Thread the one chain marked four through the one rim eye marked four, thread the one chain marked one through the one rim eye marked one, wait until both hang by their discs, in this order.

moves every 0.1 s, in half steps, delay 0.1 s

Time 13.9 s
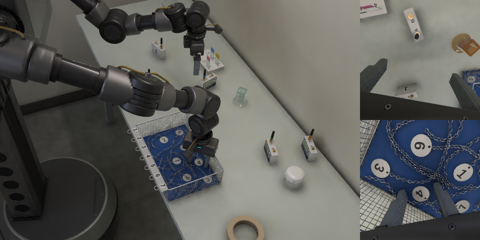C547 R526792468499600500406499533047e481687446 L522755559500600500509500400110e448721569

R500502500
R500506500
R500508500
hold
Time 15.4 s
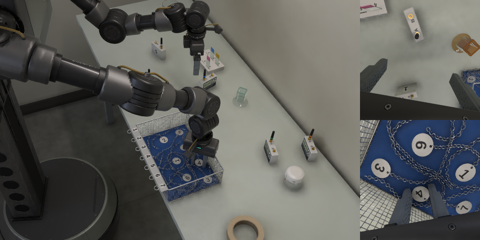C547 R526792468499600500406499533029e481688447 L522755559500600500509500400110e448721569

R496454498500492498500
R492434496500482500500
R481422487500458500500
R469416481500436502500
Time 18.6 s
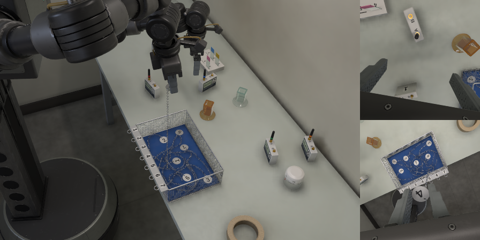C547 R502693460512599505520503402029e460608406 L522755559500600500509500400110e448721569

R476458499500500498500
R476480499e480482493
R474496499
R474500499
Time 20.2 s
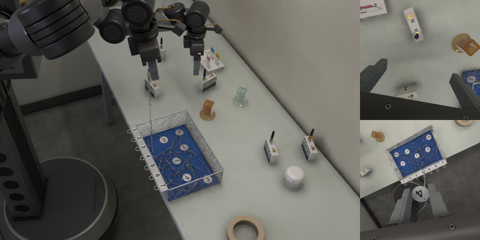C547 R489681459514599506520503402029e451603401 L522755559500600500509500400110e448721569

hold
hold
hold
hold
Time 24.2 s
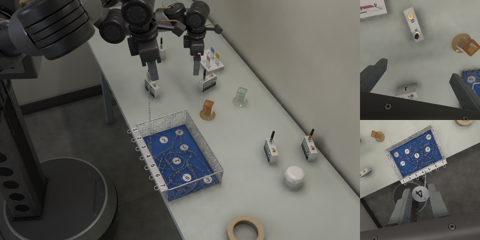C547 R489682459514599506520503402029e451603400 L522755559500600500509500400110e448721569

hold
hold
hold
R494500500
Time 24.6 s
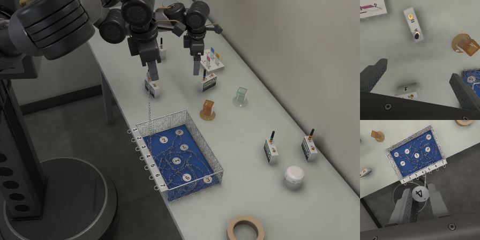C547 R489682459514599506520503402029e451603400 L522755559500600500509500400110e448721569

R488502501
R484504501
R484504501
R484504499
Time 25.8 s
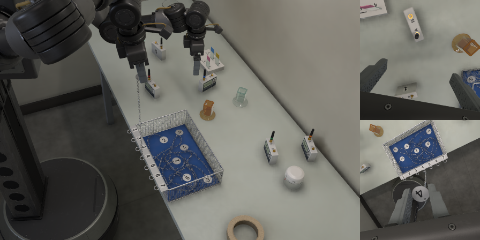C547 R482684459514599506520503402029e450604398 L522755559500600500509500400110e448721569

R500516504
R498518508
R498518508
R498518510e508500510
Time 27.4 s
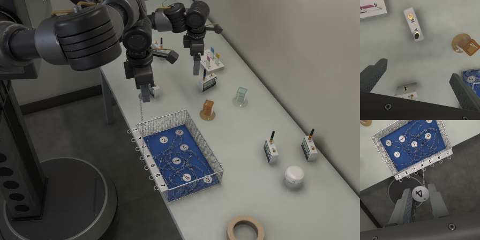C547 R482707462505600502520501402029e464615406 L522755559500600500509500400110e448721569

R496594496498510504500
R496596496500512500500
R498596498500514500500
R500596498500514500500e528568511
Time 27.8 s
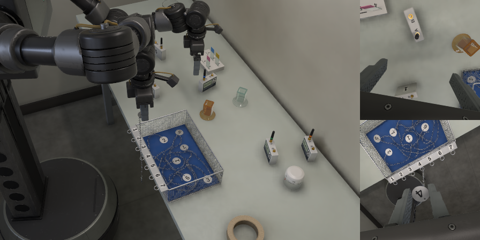C547 R481724461501600500515500401029e471627408 L522755559500600500509500400110e448721569

R502596498500514500500e524570511
R500596498500514500500e516592497
R500594498500514500500
R500580498500512500500
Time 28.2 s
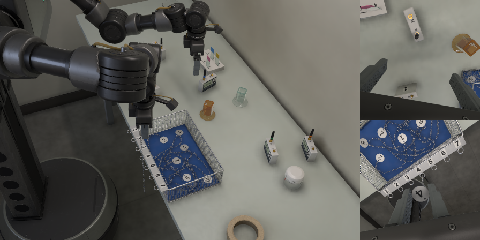C547 R481746461500600500504500400029e476643410 L522755559500600500509500400110e448721569

R500558498500508498500
R498532500500504498500
R498510500500502500500
hold
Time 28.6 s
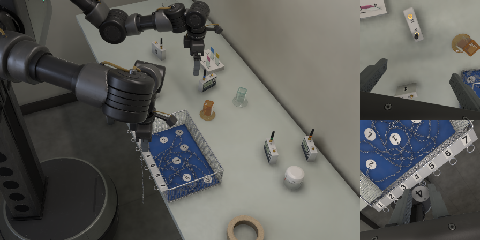C547 R482759460500600500497500400029e477655411 L522755559500600500509500400110e448721569

hold
R500500500
hold
hold
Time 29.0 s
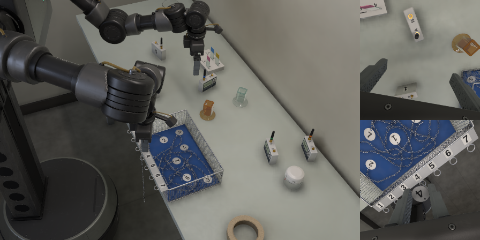C547 R481759460500600500497500400029e477655411 L522755559500600500509500400110e448721569

hold
hold
R500516500
R500534500
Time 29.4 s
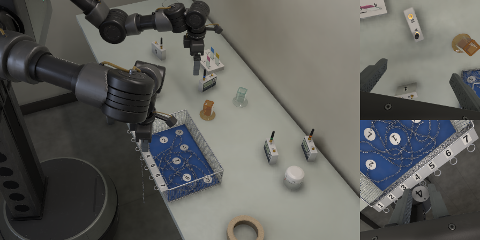C547 R481759460500600500497500400029e477655411 L522755559500600500509500400110e449721569

R498554500
R498560500
R498548498
R498528498
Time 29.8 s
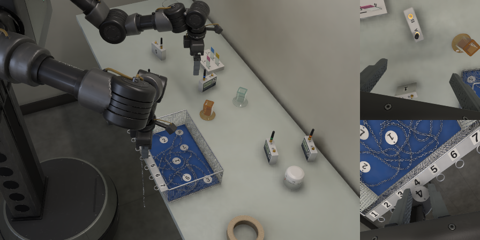C547 R481769460499600499497499400029e478662412 L522755559500600500509500400110e448721569

R498514498
R500508500500500500515
R500504500500500500510
hold
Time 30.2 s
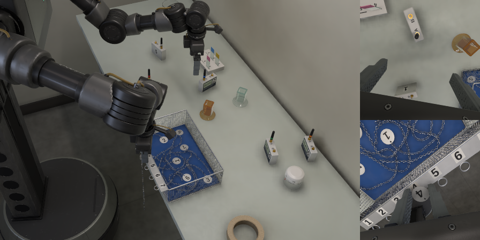C547 R481773460500600500497500400029e478666412 L522755559500600500509500400110e448721569

hold
hold
hold
hold
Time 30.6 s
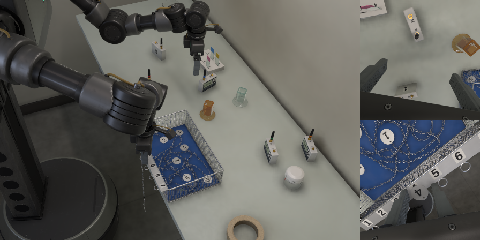C547 R481773460500600500497500400039e478666412 L522755559500600500509500400110e449721569

hold
R500488500
R502474502
R516462507500494500500e506466508
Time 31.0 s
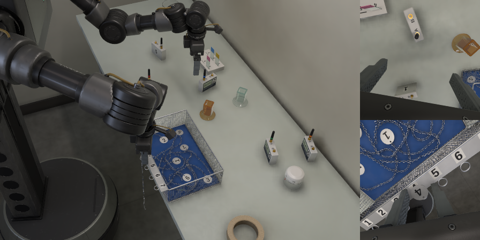C547 R481773460500600500497500400039e478665412 L522755559500600500509500400110e449721569

R535460514500488500522e509460514
R567472527500478500500e516470537
R592488538500468500500
R600498540500466500500
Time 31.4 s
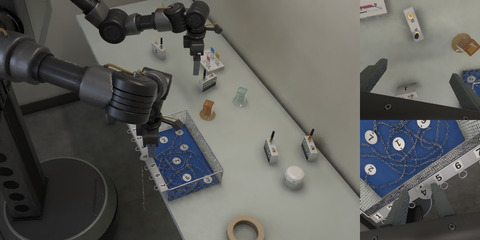C547 R488766463500600500506500400041e479659415 L522755559500600500509500400110e448721569

R591502536500468500500
R559502525500478500500
R531500513500488498500
R510500504
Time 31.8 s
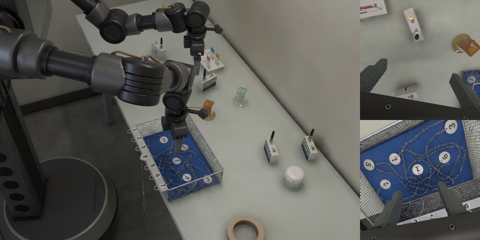C547 R506766470499600500527500404061e483659427 L523755559500600500509500400110e448721569

hold
hold
hold
R502514500500500500460
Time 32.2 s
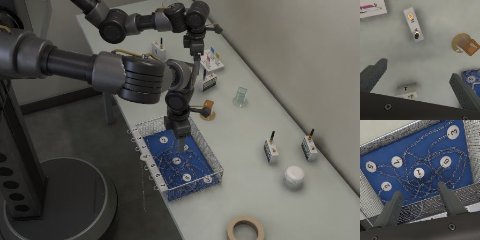C547 R507766470500600500529500404061e484659428 L522755559500600500509500400110e448721569

R502530502500500500460
R500556502500498500460
R500574504500498500460
R500582502500500500462e493572514
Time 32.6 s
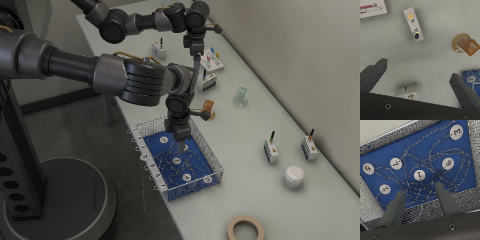C547 R508772471500600500529500404044e484663430 L522755559500600500509500400110e448721569

R500572502
R500550500
R500524500
R500508500
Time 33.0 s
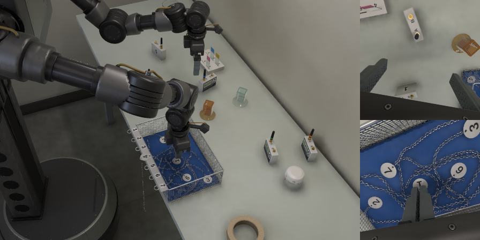C547 R508785471499600500529500404003e483675433 L523755559500600500509500400110e448721569

hold
hold
hold
R500512500
R500522500
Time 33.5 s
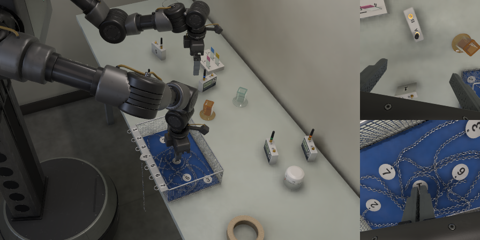C547 R508787471500600500529500404003e483676433 L522755559500600500509500400110e448721569

R498524500
R500514500
R500506500
R500502500500500500540
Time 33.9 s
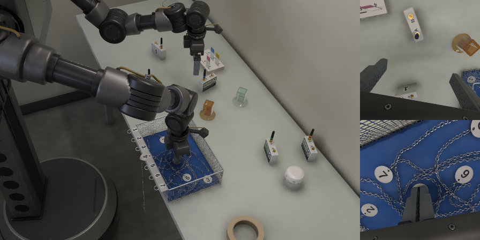C547 R508791471500600500529500404003e482679435 L522755559500600500509500400110e448721569

R500500500500500500540e498508496
R500500500500500500540
R500500500500500500540
R500500500500500500528
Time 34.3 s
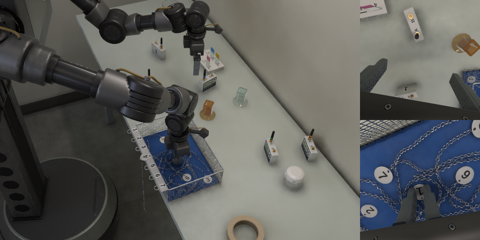C547 R508792471500600500529500404021e482680434 L522755559500600500509500400110e448721569

hold
R498500500
hold
R500500500500500500490
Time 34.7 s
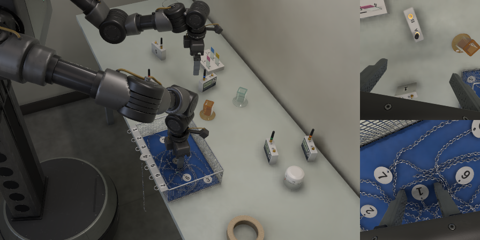C547 R508792471500600500529500404049e482680434 L522755559500600500509500400110e448721569

R500500500500500500490
R500502500500500500490
R498506500
R500508500
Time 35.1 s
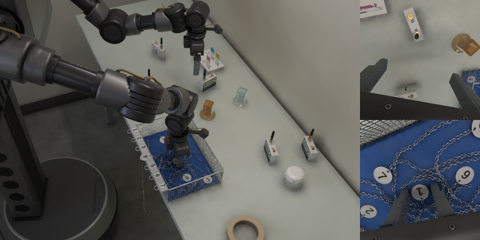C547 R508792471500600500529500404039e482681434 L522755559500600500509500400110e448721569

R500506500
hold
hold
R500504500500500500487
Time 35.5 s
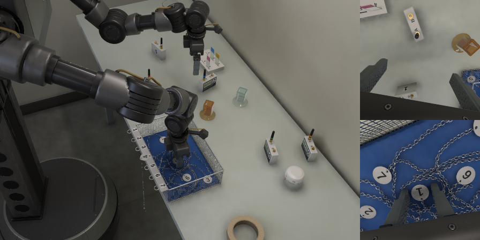C547 R508792471500600500529500404039e482681434 L522755559500600500509500400110e448721569

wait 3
R500504500500500500495
hold
hold
R500492500
R500478500
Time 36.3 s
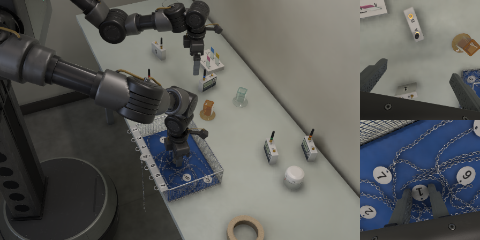C547 R508792471500600500529500404029e482681434 L522755559500600500509500400110e448721569

R500454502
R494436506500498500500
R483420511500496500500
R475416515
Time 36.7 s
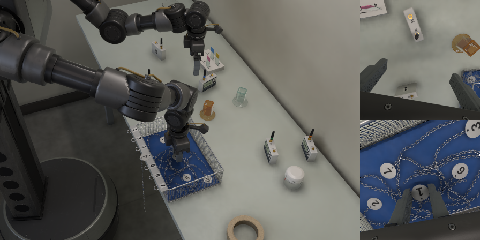C547 R507784471500600500529500404029e482675431 L523755559500600500509500400110e449721569

R469414519500494502500
R465414518500492502500
R463412520498492502500e504436498
R463412522498494502500e504436502
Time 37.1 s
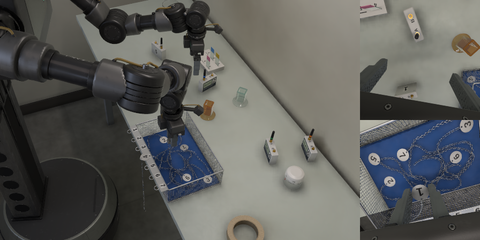C547 R501767475501600500533500406029e483664427 L522755559500600500509500400110e449721569

R465412522500494502500e500438502
R465412520500494502500e498438500
R471406519500494500500
R475402515500494500500
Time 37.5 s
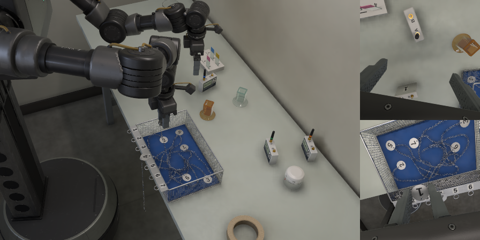C547 R494749479500600500537500407029e483651427 L522755559500600500509500400110e449721569

R484396509500494502500e488424499
R494390506500494502500e480400501
R498396502500496500500e474402499
R500408502500496498500e474422491
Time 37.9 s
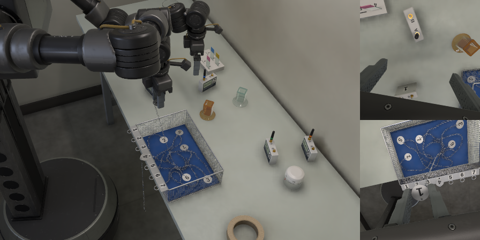C547 R491728481500600500541500409029e481634427 L522755559500600500509500400110e448721569

R500430500502498496500
R500452500502500496500
R500470500502500496500
R502478500502500496500
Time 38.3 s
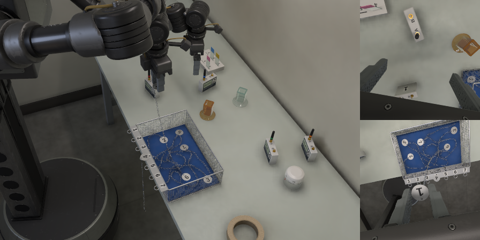C547 R491713481503600501543500410029e476622425 L522755559500600500509500400110e448721569

R502482502502500496500
R498482502502500496500
R498482500502500496500
R500482500502500496500
